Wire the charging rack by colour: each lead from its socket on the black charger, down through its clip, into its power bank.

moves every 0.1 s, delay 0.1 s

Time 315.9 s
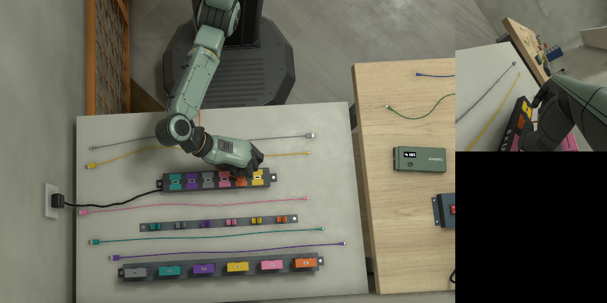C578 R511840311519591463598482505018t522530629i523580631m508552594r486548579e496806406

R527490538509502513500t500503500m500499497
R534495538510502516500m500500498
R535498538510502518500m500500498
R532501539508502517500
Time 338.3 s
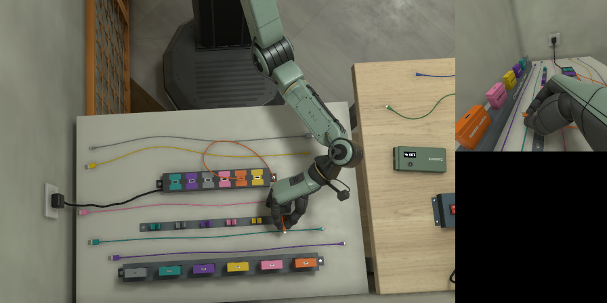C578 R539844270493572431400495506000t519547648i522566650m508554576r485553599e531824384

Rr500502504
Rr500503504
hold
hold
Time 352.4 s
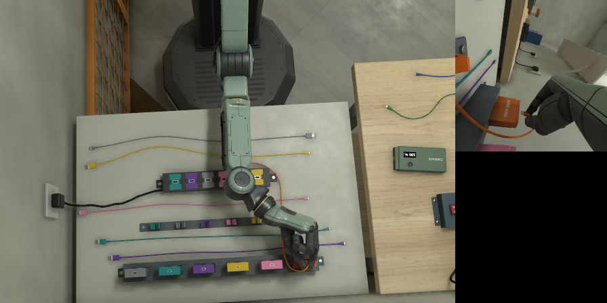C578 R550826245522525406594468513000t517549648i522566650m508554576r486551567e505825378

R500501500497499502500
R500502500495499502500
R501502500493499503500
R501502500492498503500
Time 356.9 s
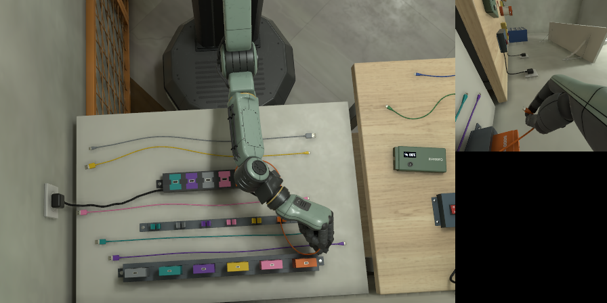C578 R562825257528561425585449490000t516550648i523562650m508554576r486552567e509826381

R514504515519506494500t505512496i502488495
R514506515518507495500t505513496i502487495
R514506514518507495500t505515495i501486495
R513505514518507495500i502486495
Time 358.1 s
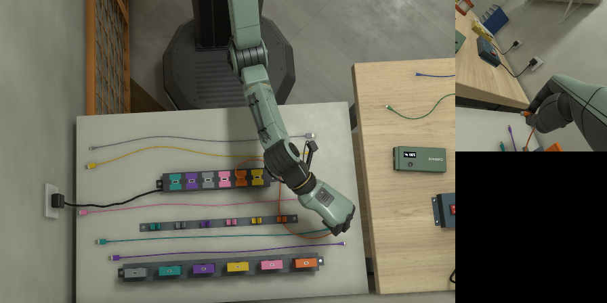C578 R573830269526586457572453450000t515551648i524561649m508554576r486552567e515827383

R501504503505503500500
R503507505508506500500
R505510507512509500500
R506512509514510500500
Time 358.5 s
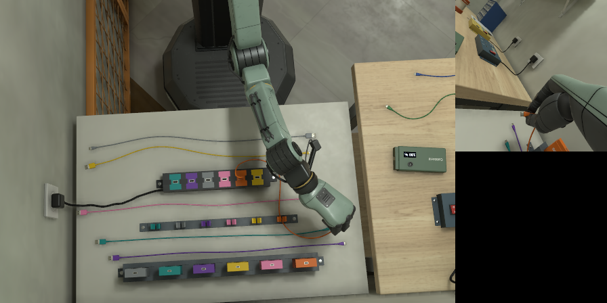C578 R574834272523591466567460438000t515552647i524560649m508554576r486552567e516827383

R506512509514511500500
R505512509515512500500
R505512509515512500500
R506512509514512501500
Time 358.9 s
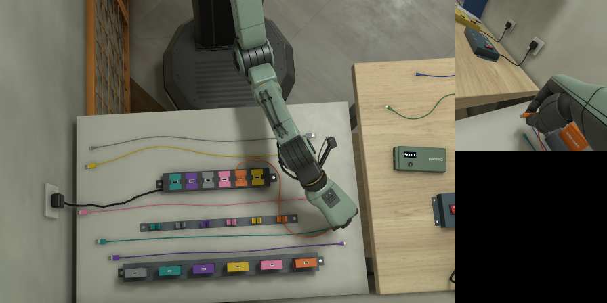C578 R576839276520596481556473422000t514552647i524560649m508554576r486552567e520826382

R506512510514513501500t506511497i500490496
R506512510513513501500t507513496i501488495
R505513510512512501500t507512497i501489496
R504513508510510500500t508514495i502487495
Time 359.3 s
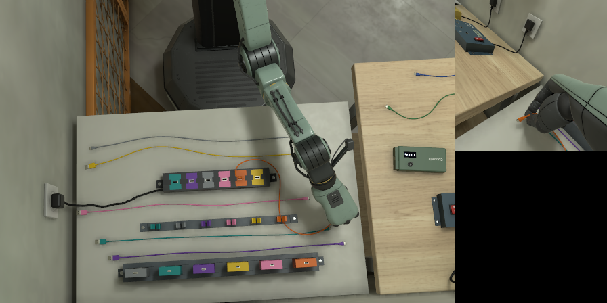C578 R578845281517599498539491408000t513552647i523560649m508554576r486552567e523824382

R503512505507507500500t508514495i502486494
R501511503t508512496i502488495
R501510501501501500500t507507498i501493498
R500508500t507506499i501495499
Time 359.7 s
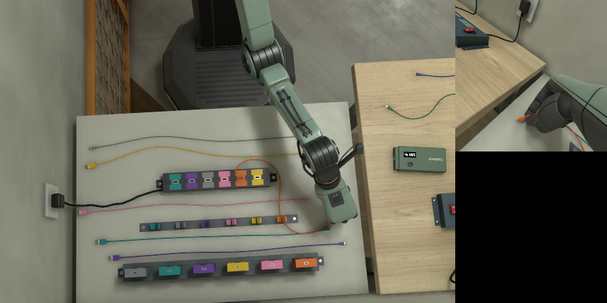C578 R579850283517598505531500405000t513552647i523560649m508554576r486552567e524824382

R500505500t507507499i501494498
Rt507510498i501491497
Rt507513497i501489496
Rt508514496i502487495
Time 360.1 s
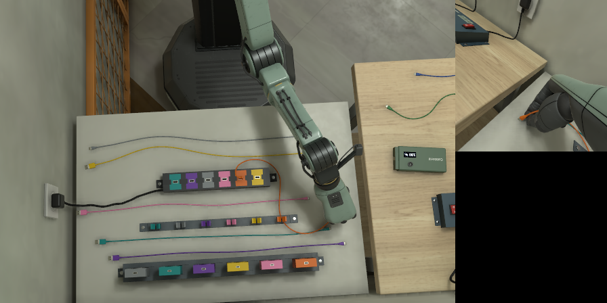C578 R580852283517598506531500405000t513551648i523561650m508554576r486552567e524825382

Rt508517495i503485494
Rt508519494i503484493
hold
hold
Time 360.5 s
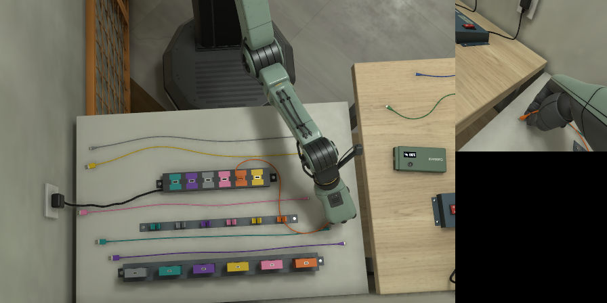C578 R580852283517598505531500405000t512553648i523560650m508554576r486552567e524825382

hold
R501501500
hold
hold
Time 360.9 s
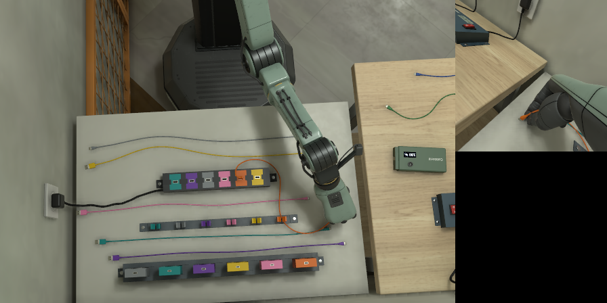C578 R580852283517598505531500405000t512553648i523560650m508554576r486552567e524825382

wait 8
Rt509517494
Rt508509497i501491497m500500502r500499502
Rt508493500i499507500m500496505r500499506
Rt507481501i497518500m500499511r501496509
Rt507480501i497521501m500501509r500499508
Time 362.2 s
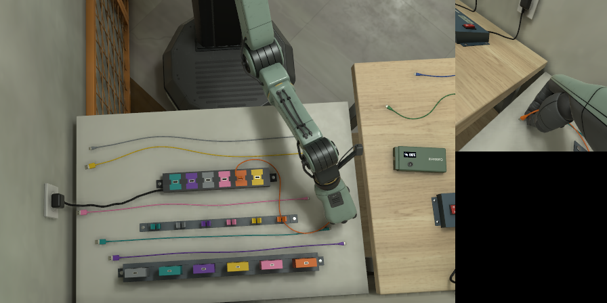C578 R580852283517598505531500405000t518543648i522570650m508552584r486549575e524825382

Rt503484501i498515501m500501508r500499506
Rt501489500i499506500r500499504
Ri500503500m500500502
Rt500497500m500500501
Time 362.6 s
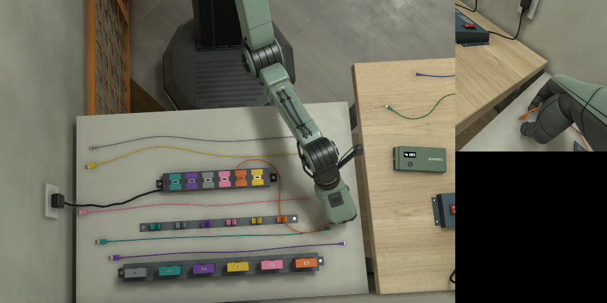C578 R580852283517598505531500405017t520530648i520580650m508553589r486548580e524825382

Ri500501500
hold
Rt500501500
hold
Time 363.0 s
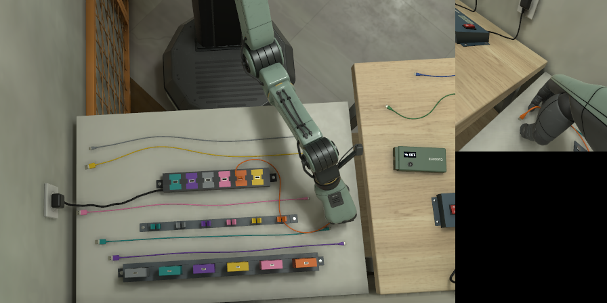C578 R580852283517598505531500405018t520529649i520581650m508553590r486548580e524825382

hold
Rt500502500
hold
Rt500502500
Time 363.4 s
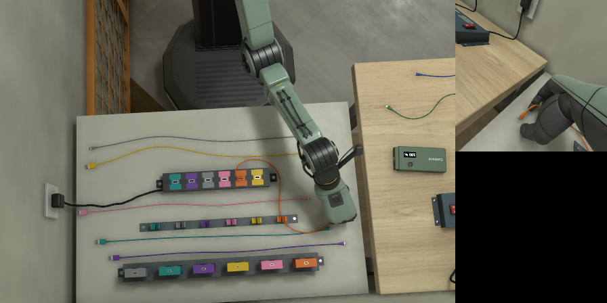C578 R580852283517598506531500405017t520530649i520581650m508553590r486548580e524825382

hold
R500500500t499502500
R500499500
R500497500
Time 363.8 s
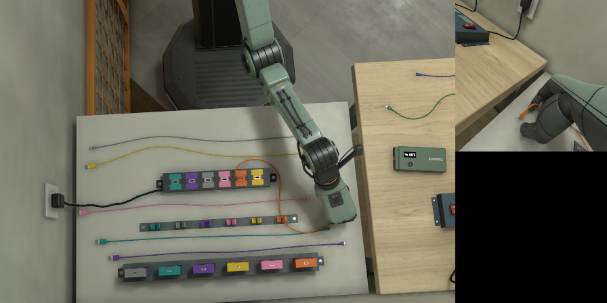C578 R580852283517598506531500405015t519532649i520581650m508553590r486548580e524825382

R500494500
R500490500t500499500
R500485500
R500481500
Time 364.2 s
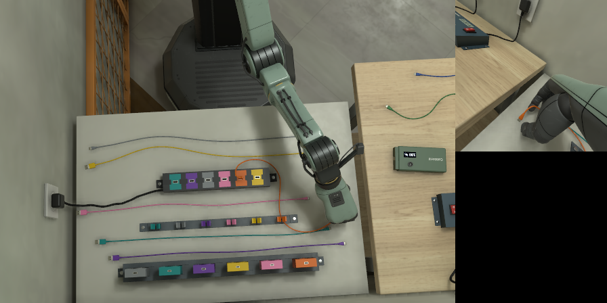C578 R580846283517598505531500405016t519532649i520581650m508553590r486548580e525824381

R500478500
R500478500
R500482500
R500488500
